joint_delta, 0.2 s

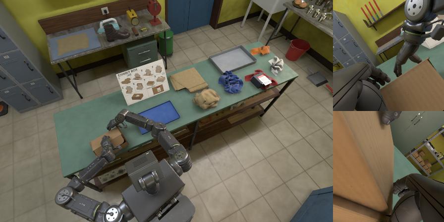R joints 64 13 -57 50 78 -59 -47, 664 -46 883, 9 0 -100, 39 92 4, 81, tips 12 -11 103, 17 89 104, 3 89 105, -11 90 102, -23 85 87. L joints 76 38 -92 117 22 -67 92, 544 39 962, 27 -23 -94, -95 6 -29, 66, tips 11 -2 105, 18 -79 106, 3 -82 105, -10 -80 102, -24 -80 89. Torso joints 728. Base. Camera -106 30 2177, 42 -33 -85, -63 -77 -1

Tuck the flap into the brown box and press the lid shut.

R500500500499501500498500t500500500i501500500m500500500r500500500l500502498 L459500487507350500544496t501497500i500500500m500500500r500501500l500501500 B500500500
